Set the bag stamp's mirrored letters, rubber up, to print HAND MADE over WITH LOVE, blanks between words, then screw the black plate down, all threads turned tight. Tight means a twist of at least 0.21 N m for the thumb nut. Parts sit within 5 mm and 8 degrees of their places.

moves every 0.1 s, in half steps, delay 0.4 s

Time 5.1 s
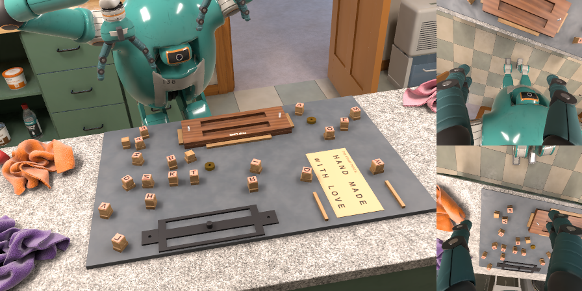C536 R425630526501600500592499538126t500425646i512574647m488574647e351586535 L493615562500600501408500462126t500575645i512426647m488426647e552575605

hold
B502498503
B506492512
B512485523
B517478533
B522473541
B525469546
B525469547
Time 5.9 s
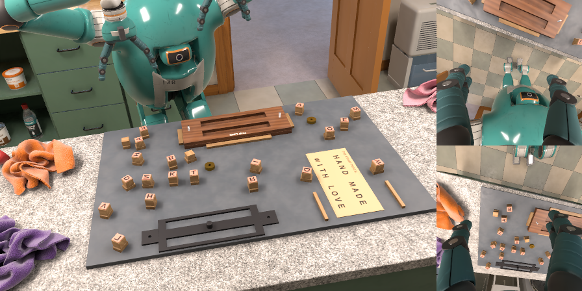C536 R427630522500600500591500542126t500425646i512574647m488574647e353586528 L494615562500600500409500459126t500575645i512426647m488426647e551575605

B524470545
B521474540
B517479532
B512486523
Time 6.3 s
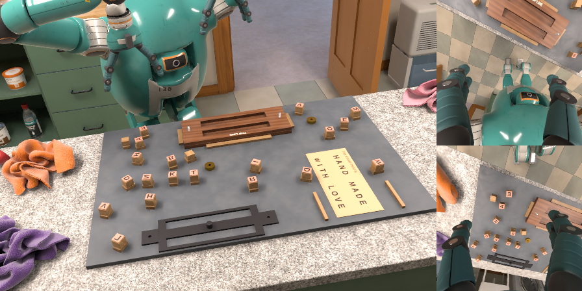C536 R433630509500600500586499552126t500425646i512574647m488574647e358586510 L495615556500600501414500449126t500575645i512426647m488426647e547575606

B506493512
hold
hold
hold
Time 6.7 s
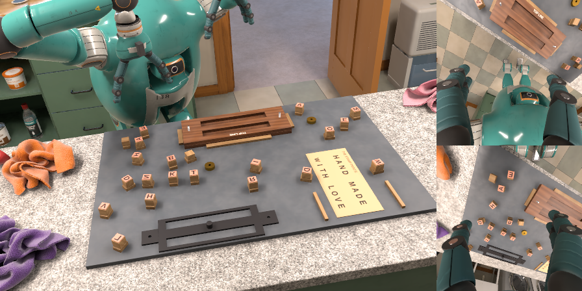C536 R441630497500600501579499561126t500425646i512574647m488574647e367586489 L498615550500600501421500439126t500575645i512426647m488426647e543575606

hold
hold
hold
hold
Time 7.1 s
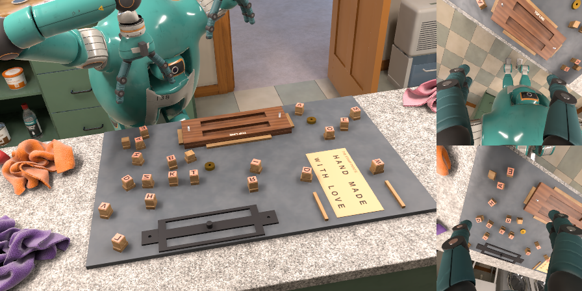C536 R442630497500600500579499562126t500425646i512574647m488574647e369586485 L498615551500600501421500438126t500575645i512426647m488426647e543575607

R498500497t500506500i500494500m500494500 L495500496500502500500t500494500i500506500m500506500
R496500488t500512500i500488500m500488500 L489500488500504500500t500488500i500512500m500512500
R490500473t500511500i500489500m500489500 L473500473500510500500t500488500i500512500m500512500
R482500459t500509499i500490499m500490499 L459500461500516500500t500490500i500511500m500511500
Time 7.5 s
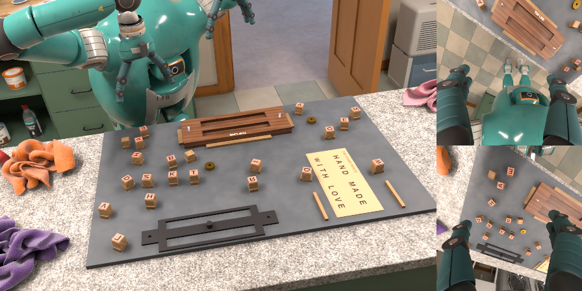C536 R442630496500600500579499562126t500425646i512574647m488574647e369586485 L498615550500600501421500438126t500575645i512426647m488426647e543575607

R479500451t500507500i500489500m500489500 L448500454500520500500t500493500i500511500m500511500
R479500448t500506500i500489500m500489500 L446500450500522500500t500495500i500511500m500511500
R481500447t500506500i500488500m500488500 L448500449500522500500t500495500i500511500m500511500e458492444
R481500447t500507500i500489500m500489500 L448500449498522501500t500494500i500511500m500511500e456492448
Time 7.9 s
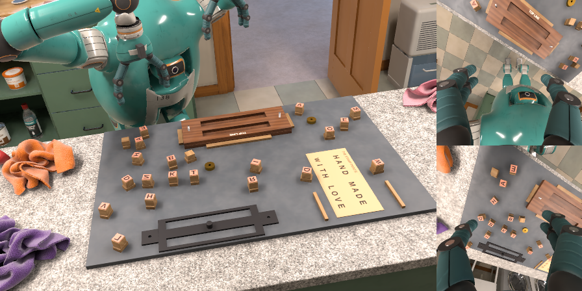C536 R440630491500600501579499562106t500438646i512561647m488561647e366588485 L493615545500600501417500444106t500562646i512439647m488439647e540574600

R479500448t500507500i500489500m500489500 L446500450498520501500t500492500i500511500m500511500
R479500448t500508500i500488500m500488500 L446500450498520501500t500492500i500511500m500511500
R478500447t500508500i500488500m500488500 L446502450500522500500t500491500i500512500m500512500
R479500448t500509500i500488500m500488500 L447500452499522498500t500491500i500512500m500512500
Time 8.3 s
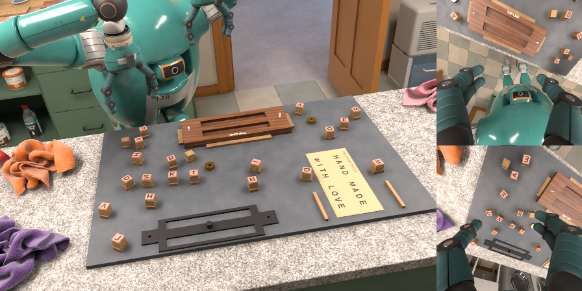C536 R435630479501600501579499562085t500445646i512547647m488547647e362591485 L481615534500600501409500459086t500555646i512453647m488453647e531572587

R479500448t500509500i500488500m500488500e494500502 L447500452497520500500t500491500i500512500m500512500
R481500447t500509500i500495500m500495500 L446500450498520501500t500491500i500507500m500507500
R481498447t500512500i500494500m500494500 L446502450500522500500t500489500i500506500m500506500
R479500448t500512500i500496500m500496500 L449506451500522500500t500488500i500504500m500504500
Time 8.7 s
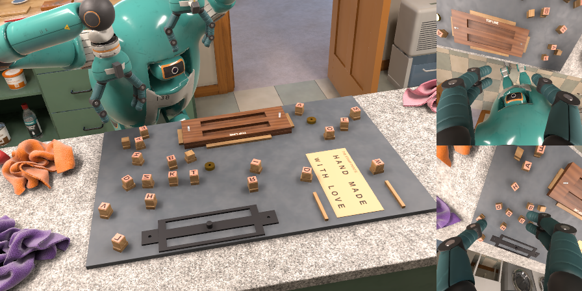C536 R431630468500600501579499562062t500455646i512534647m488534647e360593485 L469615524500600501404500474062t500545646i512466647m488466647e520573575

R479500448t500512500 L448522449500522500500i500501500m500501500
R479500448t500503499i500495499m500495499 L446546450498520501500t500496499i500505499m500505499
R481500447t500504500i500499500m500499500 L446574450498520501500t500496500i500501500m500501500
R481502447 L449592451497522500500t500496499i500503499m500503499e455544459
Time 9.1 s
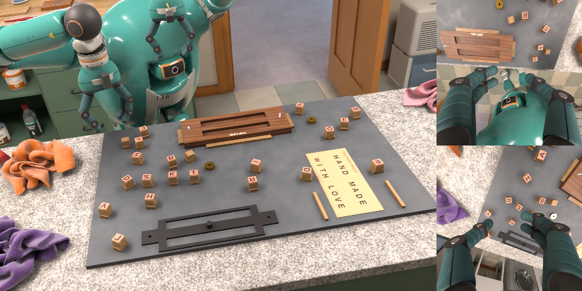C536 R426630456500600500579499562041t500468646i512526647m488526647e360593485 L458615513500600501401500489041t500533646i512474647m488474647e507575565

R481516447t500503500 L448600449499522498500t500492498i500504499m500504499e447548462
R481536447 L448598449500520500500t500498500i500499500m500499500
R481564447 L446600450498522501500
R479586448 L447600452498520501500i500498501m500498501
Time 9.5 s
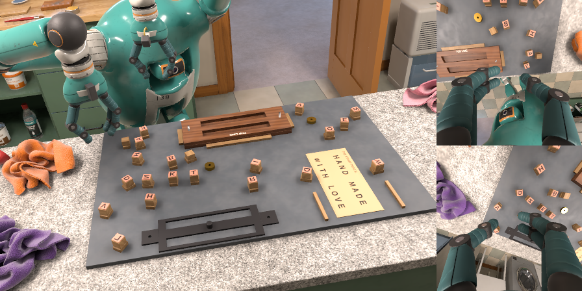C536 R422630445500600500579500562032t500474646i512523647m488523647e361594484 L446630502500600501400500505033t500527646i512477647m488477647e496584556

R481594454e495520494 L453596457497518500500
R485588464 L465590466497514500500
R493566478 L480566480498508501500
R498540491 L491540492500504500500
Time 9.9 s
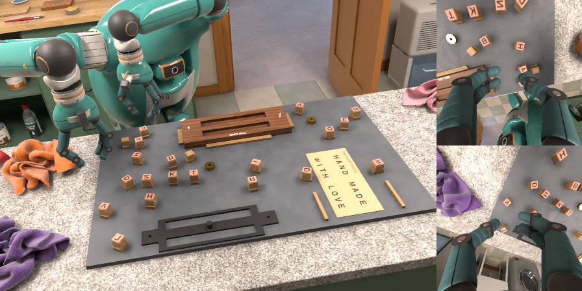C536 R417643434500600500579500562031t500475646i512523647m488523647e361599482 L434651491500600501402499521030t500524646i512477647m488477647e482597548

R502516499 L499516498
L498506501
hold
hold
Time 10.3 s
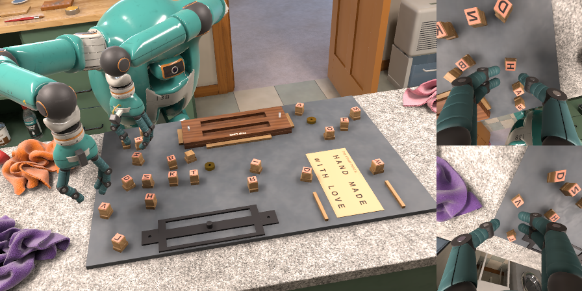C536 R415658428500600500579500562031t500475646i512523647m488523647e361602481 L429666486500600500404500528031t500524646i512477647m488477647e474607546

L498512494498498501500
L493528490
L494534492500498500500
L498532497
L500520500
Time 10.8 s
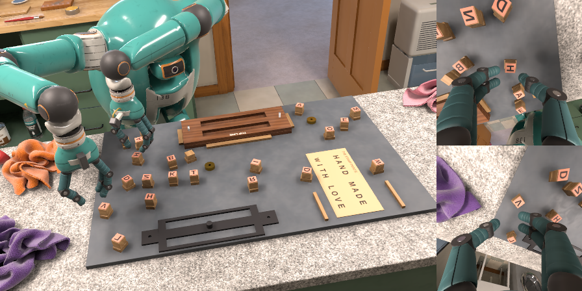C536 R415658428500600500579500562031t500475646i512523647m488523647e361602481 L429667486500600500404500528031t500524646i512477647m488477647e474607546

hold
hold
hold
L500502500t500495500i500505500m500505500
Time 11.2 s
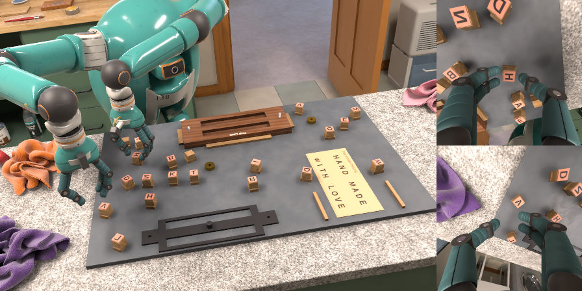C536 R415658428500600500579500562031t500475646i512523647m488523647e361602481 L428674485500600500404500527031t500524646i512477647m488477647e473612545

L500506500500502500500i500506500m500506500
Lt500494500i500506500m500506500
Lt500495500i500506500m500506500
Lt500496499i500503499m500503499
L500498500t500493497i500505498m500505498
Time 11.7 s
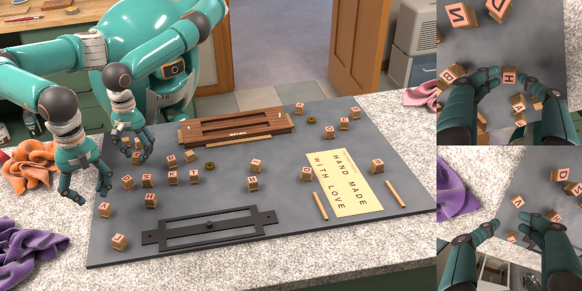C536 R415658428500600500579500562031t500475646i512523647m488523647e361602481 L428675485500600500404500528024t500521646i512480647m488480647e473612545

L500486500t500490496i500507497m500507497
L501468502
L512444506502506499500i500508497m500508497
L526430515503514500500
L555448534504528502500t500490497
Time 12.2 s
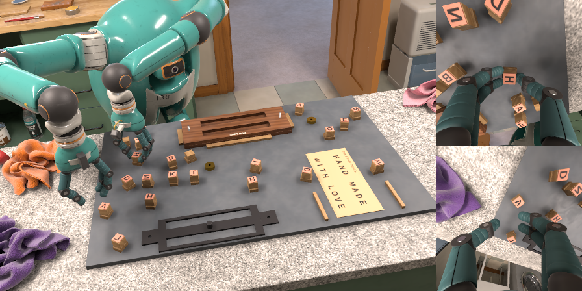C536 R415658428500600500579500562031t500475646i512523647m488523647e361602481 L428675485500600500404500528019t500518646i512483647m488483647e473612545

R500500500 L582474551504542502500
L598492559506552501500
L604498563507554502500
L605502564507556502500
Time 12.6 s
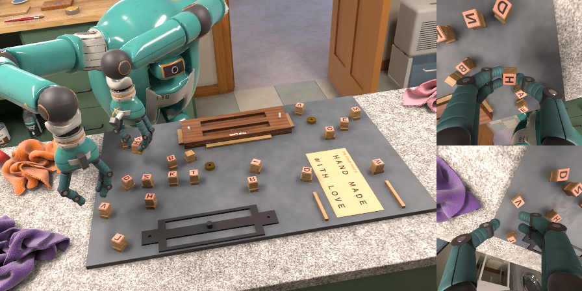C536 R415658428500600500579500562031t500475646i512523647m488523647e361602481 L432662488500600501406499535017t500518645i512483646m488484646e482604546

L604502563507556502500e608502542
L604500563508554504500e600504548
L604500563508554504500e596506556
L604500563506554505500
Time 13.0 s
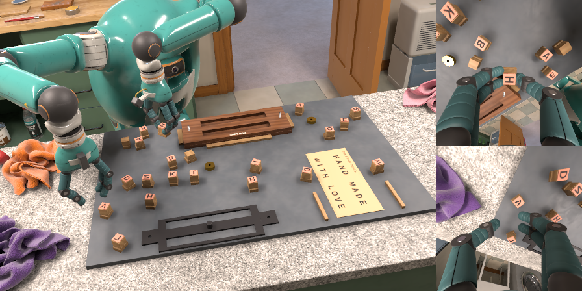C536 R415658428500600500579500562031t500475646i512523647m488523647e361602481 L453661500499600504426497567017t500518646i512483646m488484646e510601552

L598502559506552505500
L576508546505540504500
L550512530504528502500
L525520517503514500500
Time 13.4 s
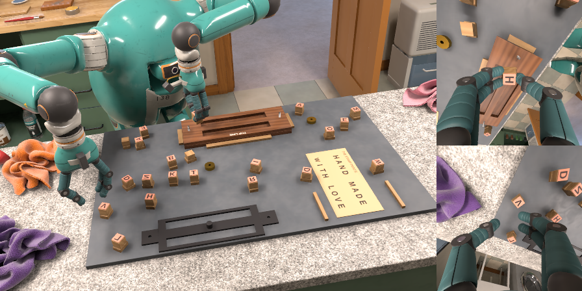C536 R415658428500600500579500562031t500475646i512523647m488523647e361602481 L476661514499600509460492591017t500518646i512483646m488484646e531603564

L508526504
L502518499
hold
L497500500500500500500
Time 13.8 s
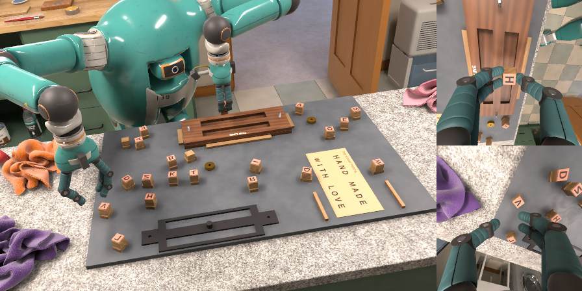C536 R415658428500600500579500562031t500475646i512523647m488523647e361602481 L490662523498599511484488598017t500518646i512483646m488484646e540606572

hold
L500500500
hold
L500502500501500502500
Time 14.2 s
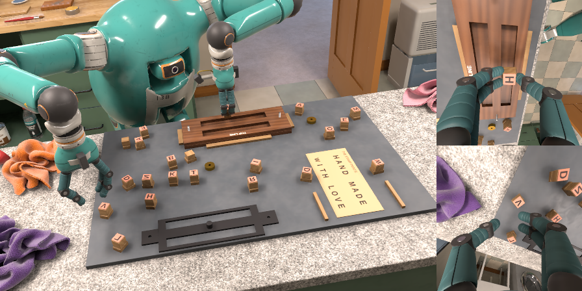C536 R415658428500600500579500562031t500475646i512523647m488523647e361602481 L491666523499599512486488598017t500518646i512483646m488484646e541608572

L499508498
L497510500503502500500
L497512500504502502500
L497512500504502502500
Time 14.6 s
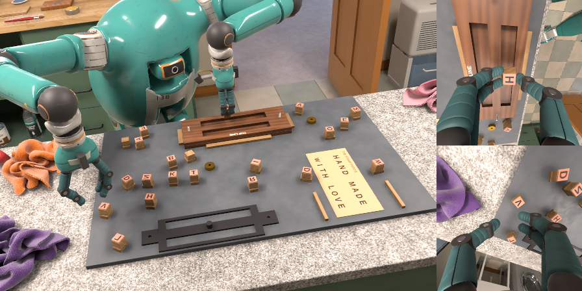C536 R415658428500600500579500562031t500475646i512523647m488523647e361602481 L491666523498599512486488598017t500518646i512483646m488484646e541608572

L499512498
L499510498
L500508497
L501506494
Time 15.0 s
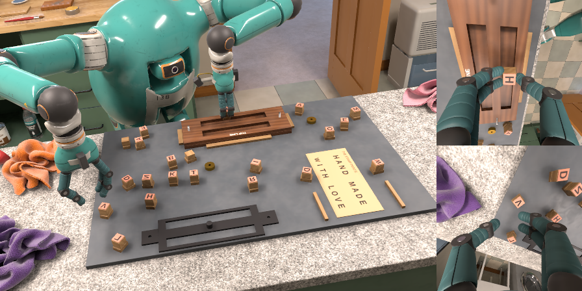C536 R415658428500600500579500562031t500475646i512523647m488523647e361602481 L490668523497599514487485598017t500518646i512483646m488484646e541609571

L501506494496500501500
L500506500489500498500
L501506504483500497500e513490518
L499506508480500497500
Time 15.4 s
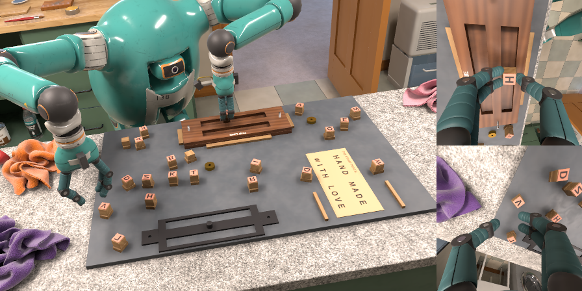C536 R415658428500600500579500562031t500475646i512523647m488523647e361602481 L490670523497599515488485598017t500518646i512483646m488484646e541611571

L499504506484500499500
L500504503
hold
hold
